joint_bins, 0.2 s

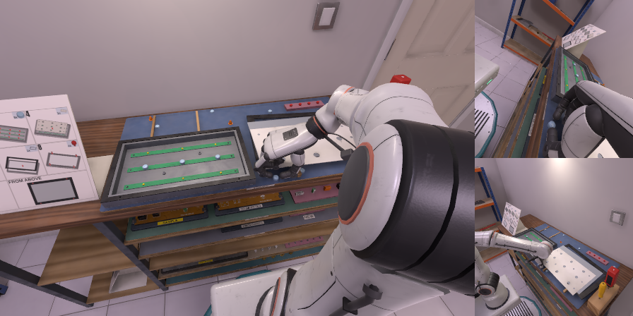R joints 32 -4 121 9 96 -150, 412 -64 12, 1 4 -100, 23 97 4, 8, tips 24 45 155, 25 88 157, 9 62 105, -14 57 93, -30 56 84. Torso joints 320. Base. Head -11 46. Camera 20 140 538, 68 -14 -72, -20 -98 0

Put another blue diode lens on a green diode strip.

128 128 129 129 127 128 15 128 128 128 128 128 128 128 128 128 128 128 128 128 128 128 128 128 128 128 128 128
